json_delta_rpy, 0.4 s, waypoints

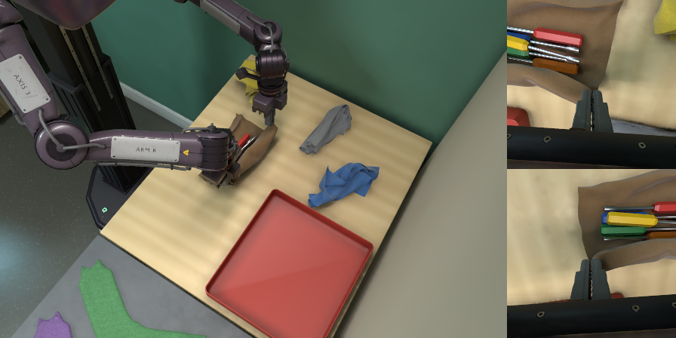R 457 -63 888, 0 10 -99, 0 99 10, 2. L 460 159 893, 10 -10 -99, 1 99 -10, 2. Base. Camera 799 -510 1957, -24 42 -88, 85 53 2

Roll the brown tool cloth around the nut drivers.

{"right": {"position": {"x": 19.4, "y": -1.0, "z": -7.8}, "rotation": {"roll": 0.0, "pitch": -0.1, "yaw": -0.1}, "grip": 0.00}, "left": {"position": {"x": 20.6, "y": 0.5, "z": -7.6}, "rotation": {"roll": 0.1, "pitch": 1.6, "yaw": -0.1}, "grip": 0.00}, "base": {"forward": 0.5, "left": 0.5, "turn_left": 0.0}}
